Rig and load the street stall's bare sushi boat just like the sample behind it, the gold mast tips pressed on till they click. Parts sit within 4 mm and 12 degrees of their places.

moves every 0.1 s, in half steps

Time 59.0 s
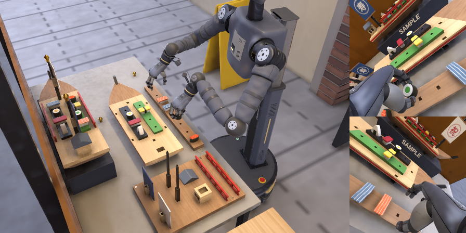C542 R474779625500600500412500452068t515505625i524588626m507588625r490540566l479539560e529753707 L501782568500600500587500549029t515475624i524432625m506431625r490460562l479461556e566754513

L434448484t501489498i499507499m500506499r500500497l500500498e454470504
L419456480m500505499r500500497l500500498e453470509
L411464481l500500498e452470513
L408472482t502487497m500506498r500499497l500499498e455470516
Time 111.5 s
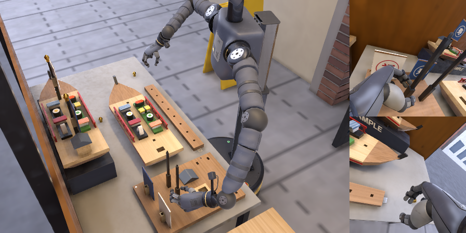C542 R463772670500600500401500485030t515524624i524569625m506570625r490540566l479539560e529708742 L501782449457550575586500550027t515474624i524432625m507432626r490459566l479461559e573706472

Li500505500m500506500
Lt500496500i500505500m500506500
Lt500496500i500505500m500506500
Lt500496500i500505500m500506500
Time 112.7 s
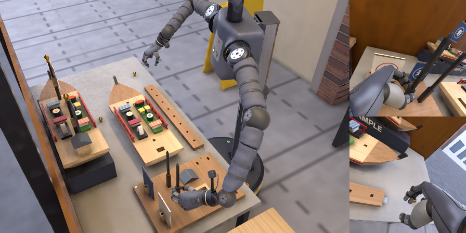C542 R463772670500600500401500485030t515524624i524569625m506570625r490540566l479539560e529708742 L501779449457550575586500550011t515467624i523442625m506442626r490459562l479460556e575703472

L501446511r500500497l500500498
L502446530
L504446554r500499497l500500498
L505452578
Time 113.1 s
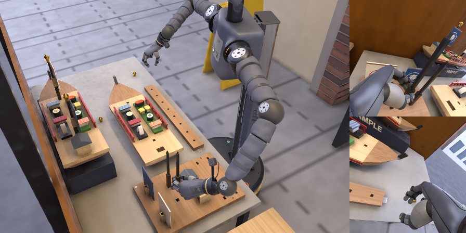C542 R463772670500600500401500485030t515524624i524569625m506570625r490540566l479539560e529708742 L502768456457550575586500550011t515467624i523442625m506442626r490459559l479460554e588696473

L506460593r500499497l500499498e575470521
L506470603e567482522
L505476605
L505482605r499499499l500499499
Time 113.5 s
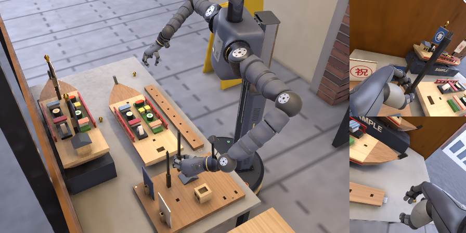C542 R463772670500600500401500485030t515524624i524569625m506570625r490540566l479539560e529708742 L503760477456550574586500551011t515467624i523442625m506442626r490458557l478460552e603690477

L502484605
L495484605
L486486603
L479486602
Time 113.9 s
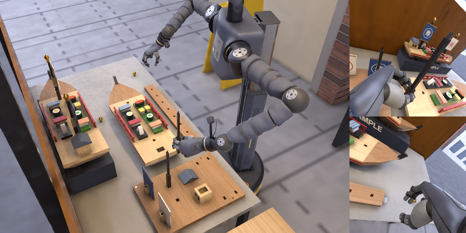C542 R463772670500600500401500485030t515524624i524569625m506570625r490540566l479539560e529708742 L502757500456550575586500550011t515467624i523442625m506442626r490458556l478459551e609689480

L470486601
L464486596500502500500
L461488589
L459490582
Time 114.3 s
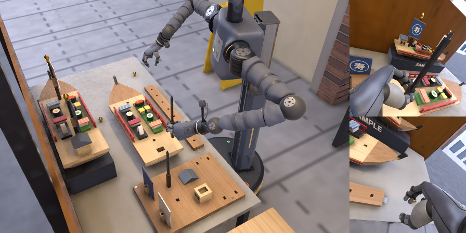C542 R463772670500600500401500485030t515524624i524569625m506570625r490540566l479539560e529708742 L496754519457550575587500550011t515467624i523442625m506442626r490458556l478459551e607699479

L458490574e457554487
L460490565e436520478
L464492550500500500500e425484472
L469494539e424466474
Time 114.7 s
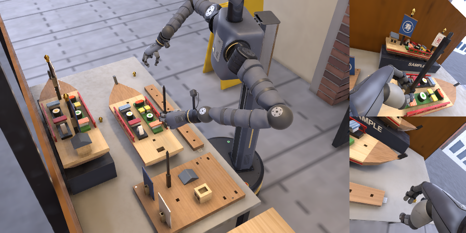C542 R463772670500600500401500485030t515524624i524569625m506570625r490540566l479539560e529708742 L487753534457550575587500550011t515467624i523442625m506442626r490458556l478459551e594704475

L473494538
L475494536
L467494543e403462488
Re500500500 L448492561e371468496
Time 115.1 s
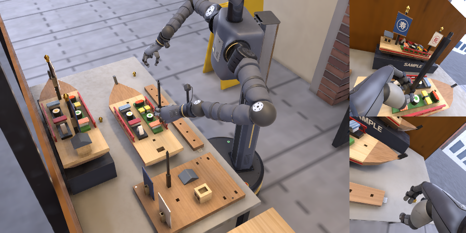C542 R464772670500600500401500485030t515524624i524569625m506570625r490540566l479539560e529709742 L481752543457551575587500550011t515467624i523442625m506442626r490458556l478459551e575696471

L433490577e353484510
Re500498500 L429490584e362502522
Re500500500 L429490582e377516531
L430490580e391524536
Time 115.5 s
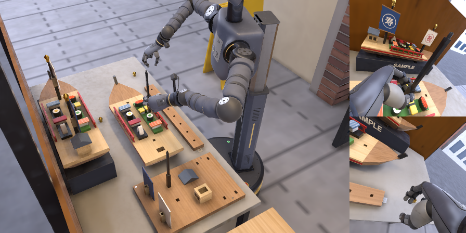C542 R463773670500600500401500485030t515524624i524569625m506570625r490540566l479539560e529708742 L465749561457550575587500549011t515467624i523442625m506442626r490458556l478459551e546696475

L431492578e401534542
L430496577e413546546
L429500579e419554556
L430506577e427556558
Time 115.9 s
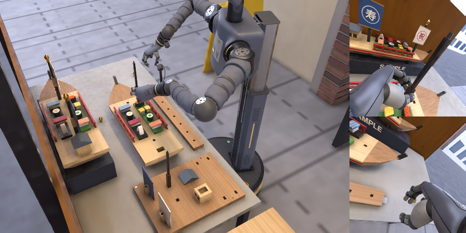C542 R463772670500600500401500485030t515524624i524569625m506570625r490540566l479539560e529708742 L449748579458550575587500549011t515467624i523442625m506442626r490458556l478459551e525705486

L436516572499502502500e442564559
L445524561e458566554
L455534548e474570550
L465548536
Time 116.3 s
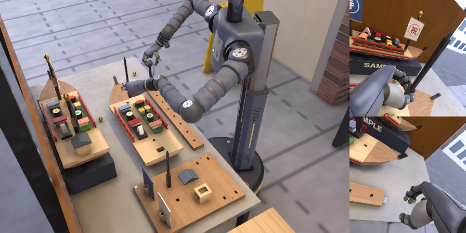C542 R463772670500600500401500485030t515524624i524569625m506570625r490540566l479539560e529708742 L437754593458551576587500548011t515467624i523442625m506442626r490458556l478459551e515719499

L476552524
L487548513
L496536505
L500516500e506520505
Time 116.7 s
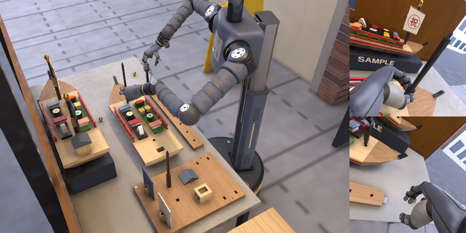C542 R463772670500600500401500485030t515524624i524569625m506570625r490540566l479539560e529708742 L433764597458551575587500549011t515467624i523442625m506442626r490458556l478459551e514727504

hold
L500500500
hold
hold
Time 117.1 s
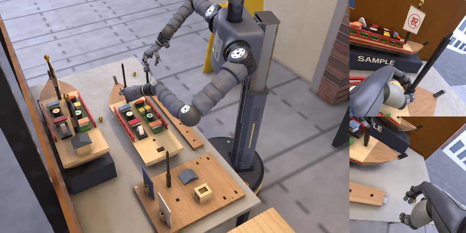C542 R463772670500600500401500485030t515524624i524569625m506570625r490540566l479539560e529708742 L433764597458551575587500549011t515467624i523442625m506442626r490458556l478459551e515729505

L500500500500504500500
L498502499500506500500
L500506497
L500512500
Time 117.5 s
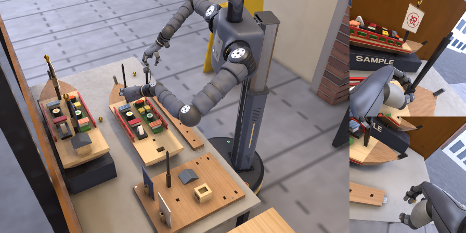C542 R463772670500600500401500485030t515524624i524569625m506570625r490540566l479539560e529708742 L433765597460551576589500546011t515467624i523442625m506442626r490458556l478459551e515728504

L500516500
L500518500
L500520500t501478492r500499500l500499500
L500518500
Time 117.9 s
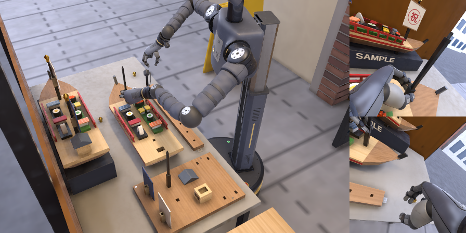C542 R463772670500600500401500485030t515524624i524569625m506570625r490540566l479539560e529708742 L433769597460551576589500546011t515467624i523442625m506442626r490457556l478458551e516731505

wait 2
Lt501482494i499507498m499509497
Lt500493498i500503499m500503499
Lt500501500i500499500m500499500
Lt500502500i500498500m500498500
Lt500503500i500497500m500497500
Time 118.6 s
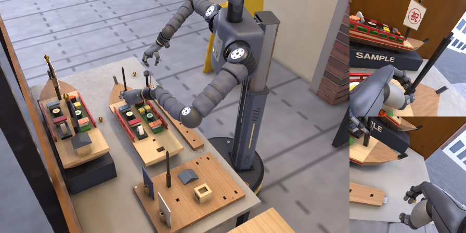C542 R463772670500600500401500485030t515524624i524569625m506570625r490540566l479539560e529708742 L433770597460551576589500546014t515469625i524440625m506440626r490457556l478458551e516732505

Lt500504500i500496500m500496500
Lt500504500i500495500m500494499r500500503l500501501
Lt500502500r500502506l501503503
Lr500501504l501503505
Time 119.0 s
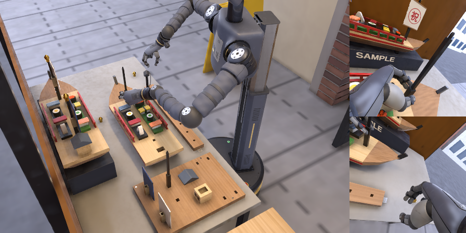C542 R463772670500600500401500485030t515524624i524569625m506570625r490540566l479539560e529708742 L433770597460551576589500546024t515473624i524435625m506434625r490458559l478459552e516732505

Li500499500r500502506l501501505
L501498498l501500504
L509490485r500502503l501500504
L519478469r500500502l500500502e517480468
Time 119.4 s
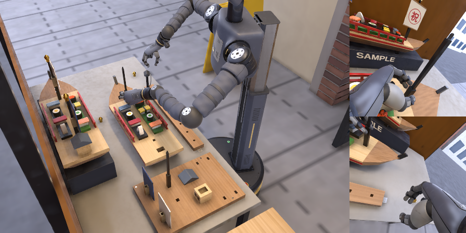C542 R463772670500600500401500485030t515524624i524569625m506570625r490540566l479539560e529708742 L434769596460551576589500546024t515473624i524434625m506433625r490460565l479461558e517731504

L528468454e527468452
L534464440r500500501e539464444
L542460429e553460435
L551458421t500502500i500498500m500498500e568460432
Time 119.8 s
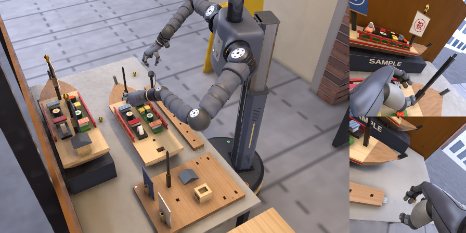C542 R463772670500600500401500485030t515524624i524569625m506570625r490540566l479539560e529708742 L441761583460551576588500547024t515473624i524434625m506433625r490460566l478461559e525724492

L558462416e580458433
L561468415e586454438
L562474417e593454446
L564478418e602458453
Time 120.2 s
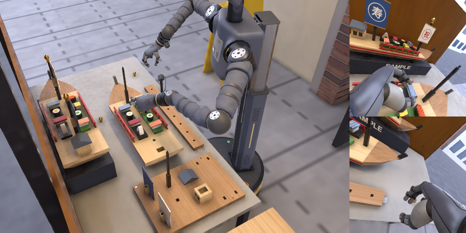C542 R463772670500600500401500485030t515524624i524569625m506570625r490540566l479539560e529708742 L454754565460551576588500547028t515475624i524432625m506431625r490460566l478461559e544714478

L567484418502500501500e608458462
L569490417
L571498418500500500500
L570502423
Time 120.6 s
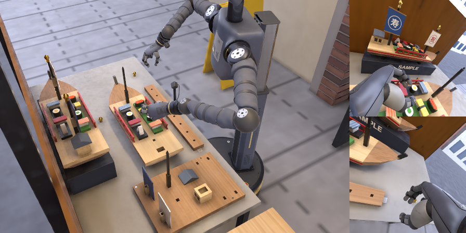C542 R463772670500600500401500485030t515524624i524569625m506570625r490540566l479539560e529708742 L469752546459550576588501547028t515475624i524432625m506431625r490460566l478461559e568705472

L551502444
L529502469
L516504482
L514504485
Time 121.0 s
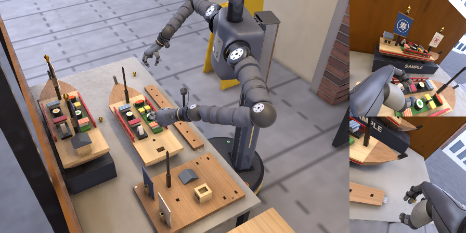C542 R463772670500600500401500485030t515524624i524569625m506570625r490540566l479539560e529708742 L477752537459550576588501547028t515475624i524432625m506431625r490460566l478461559e580699471

L516502482
L516502482
L516502482e520492503
Re501504498 L518502481e531502506
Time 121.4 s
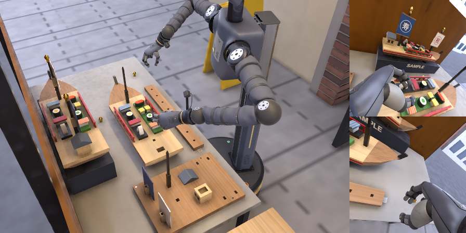C542 R464772670500600500401500485030t515524624i524569625m506570625r490540566l479539560e529709742 L481753534459550576588501547028t515475624i524432625m506431625r490460566l478461559e584696472

Re501502498 L519504479e539510508
Re501500498 L539506457500498500500e575518518
L566516432
L578520419
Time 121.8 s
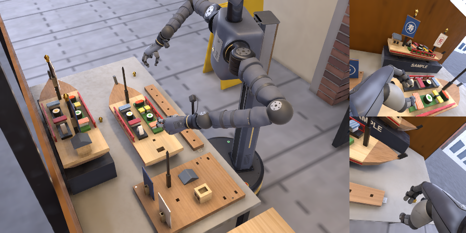C542 R463773670500600500401500485030t515524624i524569625m506570625r490540566l479539560e529709742 L489754524458551575588501548028t515475624i524432625m506431625r490460566l478461559e599699476

L574520418e600528547
L562518414e566504536
L553520409e542494525
L544520408e523488513
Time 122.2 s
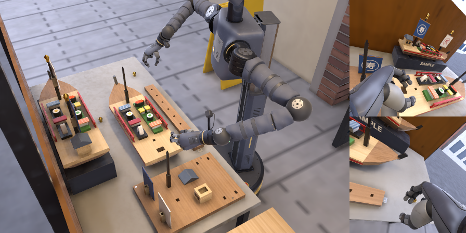C542 R463772670500600500401500485030t515524624i524569625m506570625r490540566l479539560e529709742 L503759505459550576588500548028t515475624i524432625m506431625r490460566l478461559e616703484

L536520404e503496502
L525522400
L510526399
L495528399501498498500
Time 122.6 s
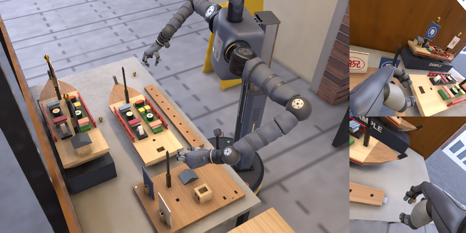C542 R464772670500600500401500485030t515524624i524569625m506570625r490540566l479539560e529709742 L509764484459550576588501548028t515475624i524432625m506431625r490460566l478461559e614703483

L482528400
L471532404e411498458
L466536410500500500500e389482457
L463536431e378472461
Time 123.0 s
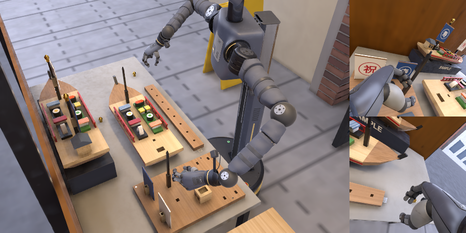C542 R464772670500600500401500485030t515524624i524569625m506570625r490540566l479539560e529709742 L503771463459549576588500548028t515475624i524432625m506431625r490460566l478461559e596702475

L463536456e383476475
L469534488
L476526512
L487516513
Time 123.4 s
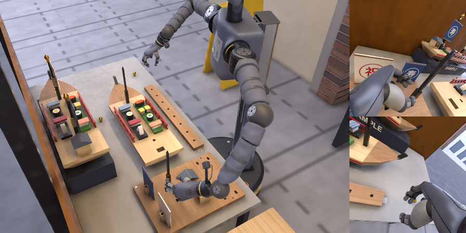C542 R463772670500600500401500485030t515524624i524569625m506570625r490540566l479539560e529709742 L496778459459550576588500548028t515475624i524432625m506431625r490460566l478461559e576699471

hold
hold
L500500500
L499500504500498500500
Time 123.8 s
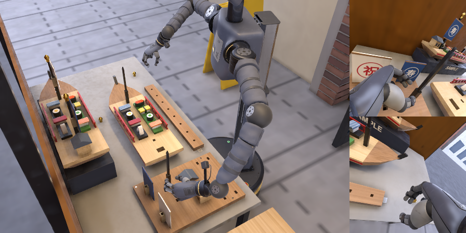C542 R463772670500600500401500485030t515524624i524569625m506570625r490540566l479539560e529709742 L496778459458550576587500548028t515475624i524432625m506431625r490460566l478461559e575699471

L492506517500496500500
L485514529500496500500
L483518532500496500500e499506502
L482518529e496508502
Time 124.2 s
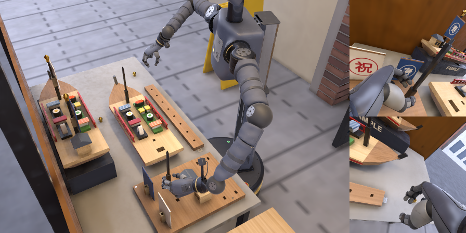C542 R463772670500600500401500485030t515524624i524569625m506570625r490540566l479539560e529709742 L493781464456550575586500551028t515475624i524432625m506431625r490460566l478461559e576700471

L489512517e496506502
Le499502502
hold
Lt500496500i500503500m500503500
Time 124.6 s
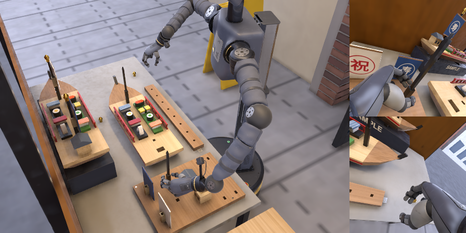C542 R463772670500600500401500485030t515524624i524569625m506570625r490540566l479539560e529709742 L492782467456550575586500551028t515475624i524432625m506431625r490460566l478461559e575701471

L500500500t500494500i500505500m500505500
hold
Lt500495500i500505500m500505500
Lt500495500i500505500m500505500
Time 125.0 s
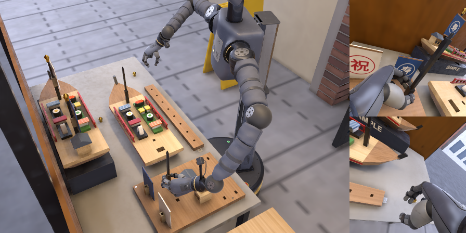C542 R463772670500600500401500485030t515524624i524569625m506570625r490540566l479539560e529709742 L492782467456550575586500551016t515469625i524438625m506437625r490460566l478461559e575701471

Lt500495500i500505500m500505500
Lt501500500i500505500m500505500
Lt501493498i499503499m500503499
Lt502484495i498506498m500506497r500500497l501500498
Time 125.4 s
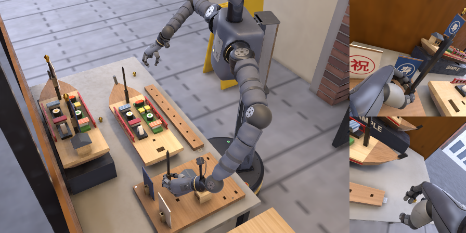C542 R463772670500600500401500485030t515524624i524569625m506570625r490540566l479539560e529709742 L491782467456550575586500551013t515468625i524441626m506440626r490460566l478461559e575701471

Lt502475491i498508496m499508495
L500498500t502478491i498509496r500500497l501499497
L500486500t502478492i498511496m499510495r500500497
L500470500l501500498
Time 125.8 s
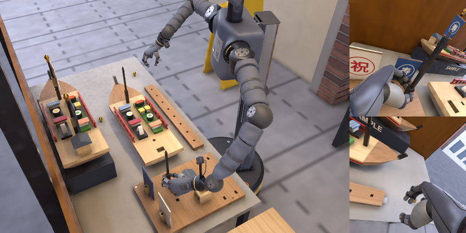C542 R463772670500600500401500485030t515524624i524569625m506570625r490540566l479539560e529709742 L491780467456550575586500551011t515465624i523440625m506440625r490460562l479460556e577700471

L500456503i499512496m500511495r500500497l500500498
L499450507
L493448522r500499497l500500498e545488504
L486450540500502500500e541486506
